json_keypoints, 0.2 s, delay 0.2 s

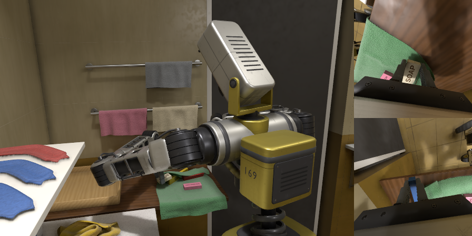R 513 -171 71, 18 1 -98, -95 26 -17, 17. L 459 143 46, 2 -17 -98, 99 15 0, 35. Base. Camera -528 501 571, 89 -41 -23, -42 -91 -3
{"right": {"points": [491.6, -172.0, 189.3, 530.4, -176.1, 74.4, 495.4, -166.6, 68.1]}, "left": {"points": [455.9, 163.2, 164.0, 486.1, 146.6, 45.8, 431.5, 138.5, 45.9]}, "base": [0.0, 0.0, 0.000]}

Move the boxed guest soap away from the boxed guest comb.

{"right": {"points": [474.4, -157.3, 190.0, 506.5, -161.2, 73.4, 477.6, -153.4, 69.1]}, "left": {"points": [455.8, 163.0, 164.2, 483.0, 146.0, 46.0, 434.4, 138.7, 46.1]}, "base": [0.1, 0.0, 0.000]}
